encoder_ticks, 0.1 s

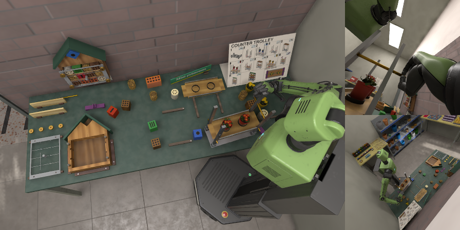R joints -38 54 82 92 47, 250 -307 261, 45 86 -25, 17 19 97, 0, tips 18 38 105, 19 53 107, 7 44 65, -9 36 62. Torso joints 804. Base. Camera 235 401 1381, 24 -30 -92, -79 -61 -1
1610,2662,2976,3092,2581,0,18,38,105,19,53,107,7,44,65,-9,36,62,804,0,0,2048

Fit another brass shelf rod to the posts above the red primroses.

1593,2670,2993,3081,2569,0,21,56,93,23,35,94,7,43,66,-9,36,61,804,0,0,2048
